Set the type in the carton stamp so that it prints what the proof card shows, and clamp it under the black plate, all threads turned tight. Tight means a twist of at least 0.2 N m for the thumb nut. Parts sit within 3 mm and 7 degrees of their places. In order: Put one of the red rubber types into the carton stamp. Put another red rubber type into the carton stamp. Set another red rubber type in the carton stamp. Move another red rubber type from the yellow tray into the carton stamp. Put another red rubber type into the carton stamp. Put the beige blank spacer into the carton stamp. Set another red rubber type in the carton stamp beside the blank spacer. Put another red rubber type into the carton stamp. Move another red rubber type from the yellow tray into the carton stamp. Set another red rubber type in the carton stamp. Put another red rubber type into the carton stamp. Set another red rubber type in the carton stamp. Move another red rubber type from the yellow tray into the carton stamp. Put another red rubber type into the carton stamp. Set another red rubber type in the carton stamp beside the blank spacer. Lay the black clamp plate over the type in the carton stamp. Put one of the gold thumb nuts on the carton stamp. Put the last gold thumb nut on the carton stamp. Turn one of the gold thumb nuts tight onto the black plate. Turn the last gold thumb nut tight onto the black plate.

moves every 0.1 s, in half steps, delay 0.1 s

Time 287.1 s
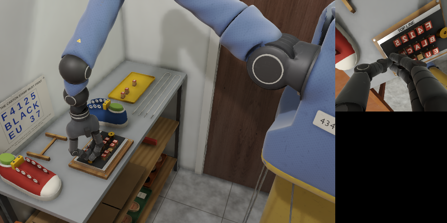C538 R432700437501600500581499559000t500493676i515505677m485506677e475539505

R507496495498398501500m500499500
R508498499500398500500m500499500e496476472
R509496501500396500500m500499500e496474467
R509496501500396500500m500501500e497476469
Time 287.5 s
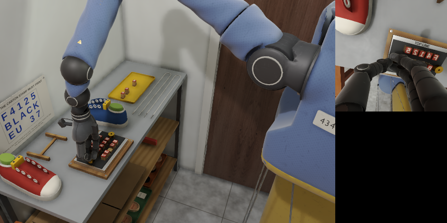C538 R433700436500600501509499600000t500492676i515505677m485505677e474533499

R507498502500400500500m500501500e496482472
R508498503500402500500m500501500
R508496503500402500500t500501499m500499500
R508496503498402501500
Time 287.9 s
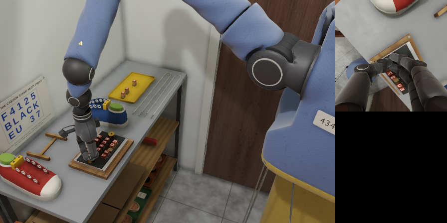C538 R434700436500600501447499585000t500492676i515505677m485506677e474527492

R506504504498432501500
R503514503500472500500i500499500
R500514500500522500500i500499500e484526504
R501508497499566498500i500501501e488532520
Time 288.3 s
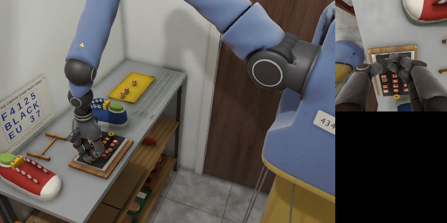C538 R434701437500600501414499551000t500492675i515504677m485504677e474525489

R500508496499594498500t500502500e491540531
R499508496500600500500e492542535
R499508496498600501500e492542535
R499508498498604501500
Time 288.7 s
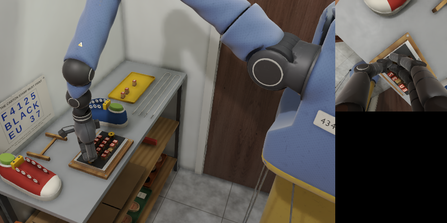C538 R433701436500600501462500593000t500492676i515504677m485504677e473529493

R497508499500606500500i500501501
R498508501500606500500
R498508501500604500500
R499508503500606500500t500501499i500502501
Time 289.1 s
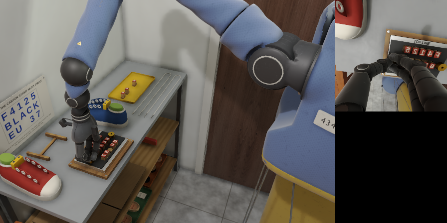C538 R432701436500600500536500593000t500492676i515504677m485504677e473535500

R499508503500606500500
R500508504500604500500
R501508504500602500500e498532522
R501508504500600500500
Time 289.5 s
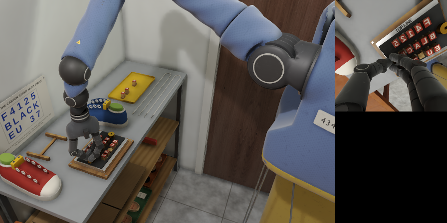C538 R432701437501600500590499543000t500492676i515504676m485504677e474541507

R501506504501602502500
R504506505501602502500
R504508505500602500500
R506508504500600500500
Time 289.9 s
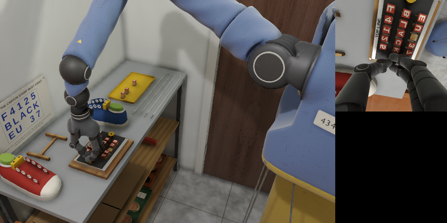C538 R432701438500600500596500472000t500492676i515504676m485505677e475545511

R506506504500600500500
R506506504500600500500
R508506503500602500500
R507506502500602500500
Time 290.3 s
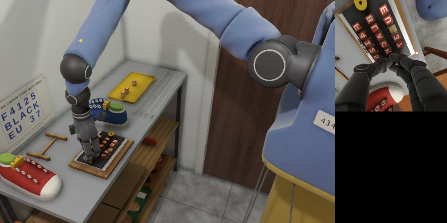C538 R432701439500600500553500415000t500492676i515504676m485505677e476549515

R509506501500602500500
R509506501500602500500
R509506501500600500500
R508506499500600500500e496520506
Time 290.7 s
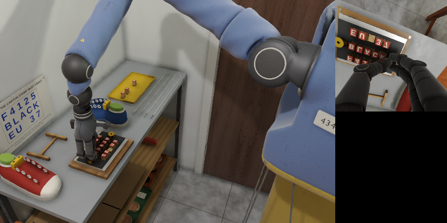C538 R433701439500600500483500402000t500492676i515504676m485504676e477553518

R508506499500600500500
R506506498500582500500
R504506500499546498500
R504506500
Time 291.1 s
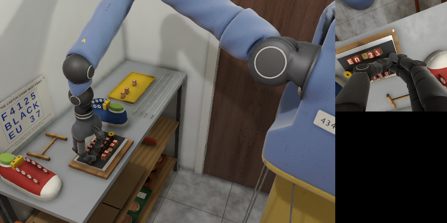C538 R434702439500600500429500430000t500492676i515503676m485504676e477555520

Ri500503501
hold
R504504500t500501499
R503494501
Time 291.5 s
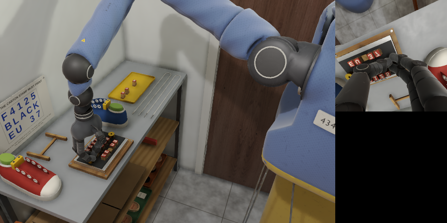C538 R434702439500600500427500432000t500492676i515504676m485504676e477556520

R503486503500494500500
R501484502500460500500t500501500
R501488502500424500500
R501496502502406499500
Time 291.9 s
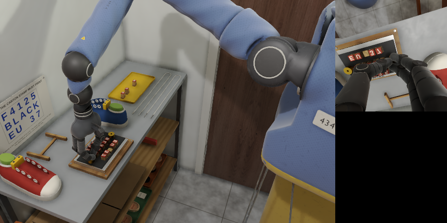C538 R434700439500600500442500418000t500492675i515506677m485505677e478554520

R498498501501404502500i500500501
R496496500500402500500
R496496501500400500500t500501500i500499500
R496496500500400500500
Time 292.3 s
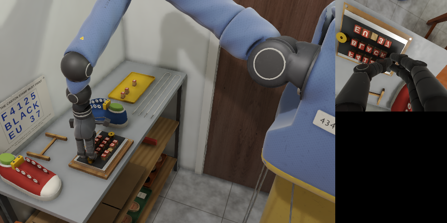C538 R433700439501600500510500401000t500492676i515506678m485505677e477551517

R499498498500402500500
R499498496500402500500t500502500
R500498496500400500500i500499500e493484481
R500496496500402500500
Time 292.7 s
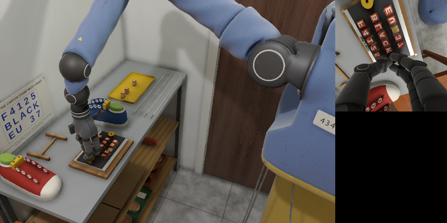C538 R432700439501600500567500426000t500492676i515506678m485505677e476548514

R500496496501402502500t500500499
R500496496498402501500
R502496495498402501500
R502496495500400500500t500502499i500498499
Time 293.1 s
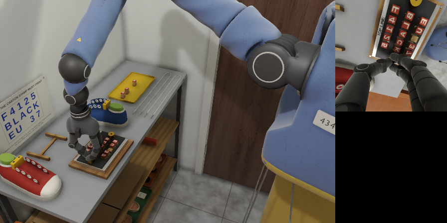C538 R431700438501600500600499499000t500492676i515506678m485505678e476543510

R504498494500402500500
R507498495500402500500e494480474
R507498495500402500500e494478472
R507496495500400500500e494478474
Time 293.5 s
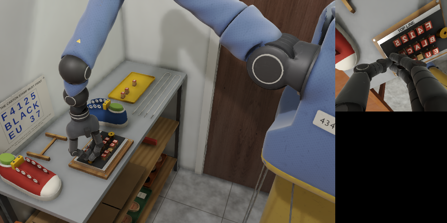C538 R432700437501600501575499566000t500492676i515505678m485505677e475539505

R507496497498398501500e497478475
R508498499498398501500
R509496501500400500500
R508496499500402500500
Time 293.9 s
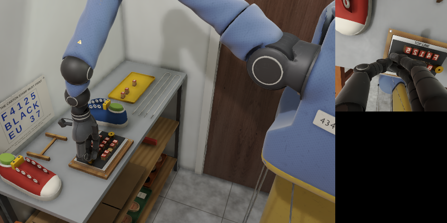C538 R433700436500600500510500599000t500492676i515505678m485505677e474533499

R507496502500402500500
R508496503500402500500
R508498503500402500500
R508496503498402501500e498478467
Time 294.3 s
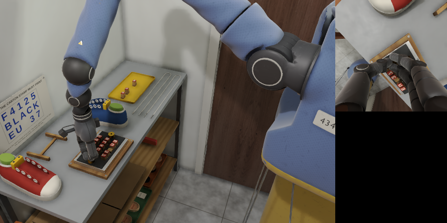C538 R434700436500600501441499581000t500492676i515505678m485505678e474527493

R506504504500424500500
R503512503500462500500
R502516499500512500500
R501510497498560501500
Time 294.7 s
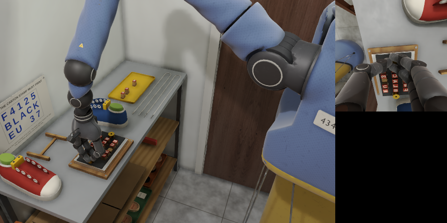C538 R434701437500600501413500550000t500492676i515504677m485504677e473524487

R500508496498590501500
R499508496497600499500
R499508496499602498500
R499508498500602500500
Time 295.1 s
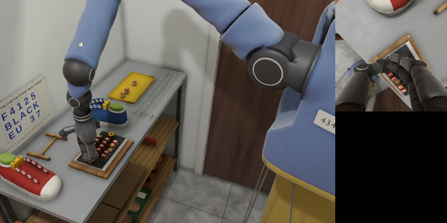C538 R434701437500600500459500591000t500492676i515504676m485504676e473529493

R499508498500602500500
R498508501498602501500
R498508501498602501500e496538527
R498508501500604500500
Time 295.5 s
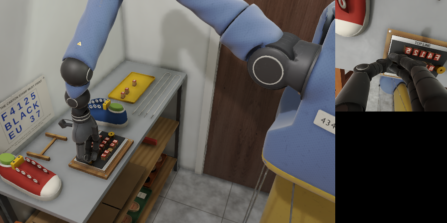C538 R432701436500600500530500595000t500492676i515504676m485504676e473535500

R499508503500604500500
R499508503500602500500
R501508504500602500500
R501508504500602500500
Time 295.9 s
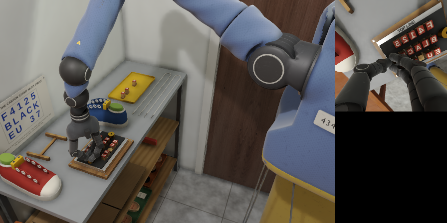C538 R432701437500600500587500550000t500492676i515504676m485505677e474540506

R501506504500600500500
R502506506500602500500i500501501
R504506505501600502500
R506506504501600502500e499524515
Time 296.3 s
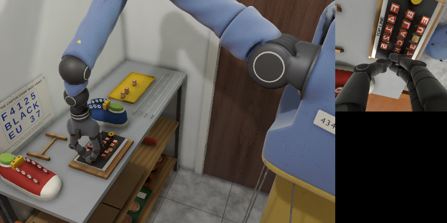C538 R431702438500600500598500479000t500492676i515504677m485505677e475545511

R506508504500600500500
R506506504500602500500
R506506504500600500500
R508506503500600500500
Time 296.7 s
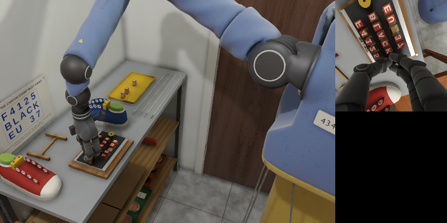C538 R432702439500600500559500419000t500492676i515503677m485505677e476549514

R507506502500602500500
R509506501500600500500
R509506501500602500500
R508506499500602500500
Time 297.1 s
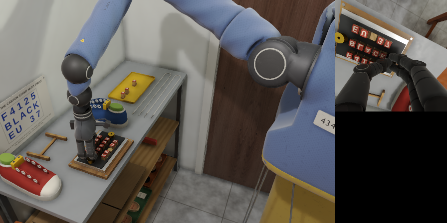C538 R433702439500600500490500400000t500491676i515503676m485504677e477552517

R507506497500600500500
R507506497500594500500i500502501
R506506500500562500500
R504506500
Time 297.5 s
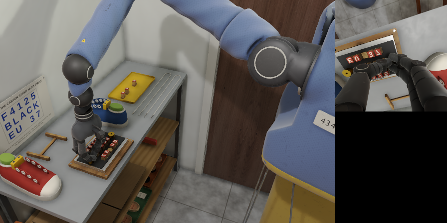C538 R434702439500600500430500428000t500491676i515503676m485504676e477556520

hold
Rt500502499
R503504501
R503494501
R503484501500496500500
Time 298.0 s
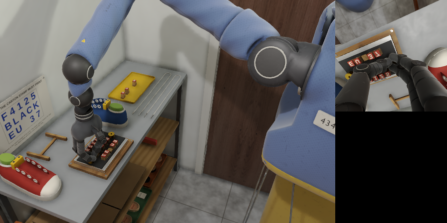C538 R434702439500600500428500431000t500491676i515503676m485504677e477556520

R501484502500462500500
R501488504500424500500
R499494503500406500500
R498496501500402500500
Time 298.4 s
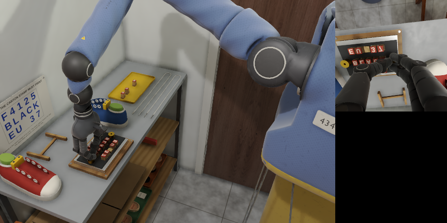C538 R434700439500600500457500410000t500492676i515505677m485505677e478554519

R496498500500402500500e494484483
R496498501500402500500i500499500
R498496501500400500500
R499496496500402500500
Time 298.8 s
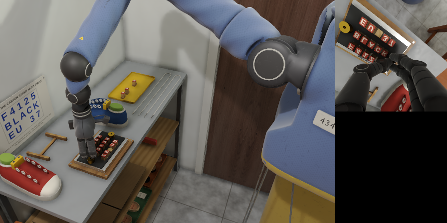C538 R433700439500600500528500404000t500492676i515505677m485505677e477550516

R499496496500402500500
R499498496500402500500
R500498496501400502500t500502500
R500496496501402502500
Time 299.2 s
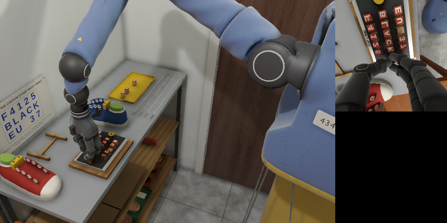C538 R432700439501600500585500447000t500492676i515505677m485505677e476546513

R502496495500404500500m500499500
R502498495500402500500m500499500
R502498495500402500500i500500499m500499500e493480477
R504496494500400500500i500500499m500500499
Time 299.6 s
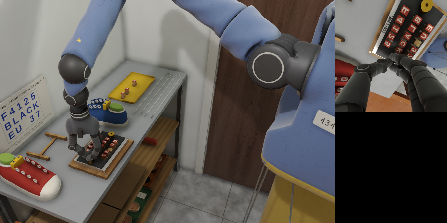C538 R432700438500600501599500517000t500492676i515505678m485505678e475543509

R507496495500400500500i500499500m500500499
R507496495498398501500i500499500
R506496498498398501500t500502499m500499500
R507496497500398500500
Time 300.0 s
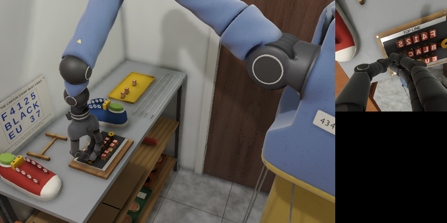C538 R432700437500600500561500579000t500492676i515505678m485506677e475537504

R509498496500398500500e494478468
R508496499500398500500
R509496501500398500500t500502500
R508498503500400500500
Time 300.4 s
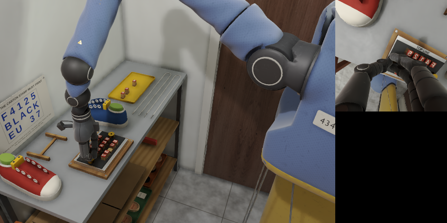C538 R433700436500600501489499599000t500492676i515505678m485505677e474531497

R508498503500402500500
R508498503500402500500t500501500i500499500m500499500
R507496502499404498500i500500501m500499500e497480469
R505506502499430498500i500501500m500499500
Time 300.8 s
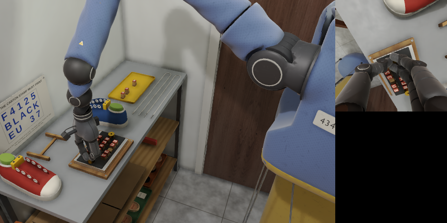C538 R434700437500600501426500567000t500492677i515506678m485506678e474526491

R503516501t500500499m500501500
R503516501498522501500t500500499
R501510497498568501500t500502499i500500501m500500501
R499510498500594500500t500503499i500499500m500499500
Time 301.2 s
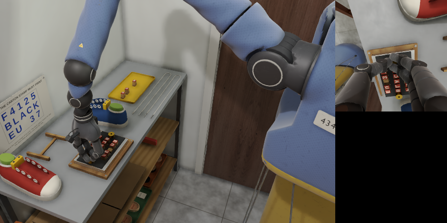C538 R434701437500600500420500560000t500492676i515505677m485505677e473525489

R499508496500600500500
R500508496500600500500e491542531
R499508498498604501500e493540531
R499508498498604501500
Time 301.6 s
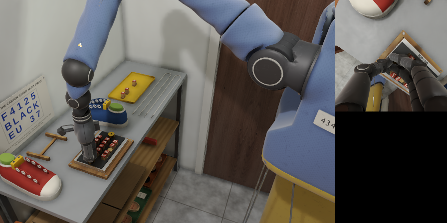C538 R433702436500600501480499598000t500492676i515505677m485505677e473531495

R498508501498606501500
R498508501500608500500
R499508503500606500500
R501508502500606500500
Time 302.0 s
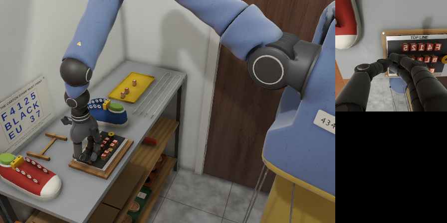C538 R432702437500600501553499585000t500493676i515504677m485505676e473537502

R501508502498606501500
R501508504498602501500
R501508504500600500500e496532519
R501508504500600500500
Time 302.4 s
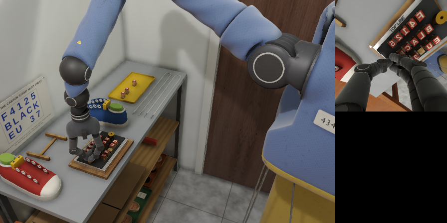C538 R432702438500600500594500535000t500492676i515504676m485505676e474543508

R503506503500600500500
R504506505500602500500i500501501
R506506504500602500500
R506506504500602500500
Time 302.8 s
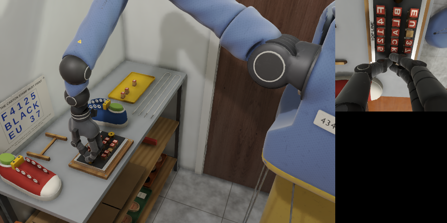C538 R432702439500600500589500455000t500492676i515504676m485505677e475546512

R506506504500600500500t500502499
R507506502500602500500
R507508502500602500500
R507506502500600500500
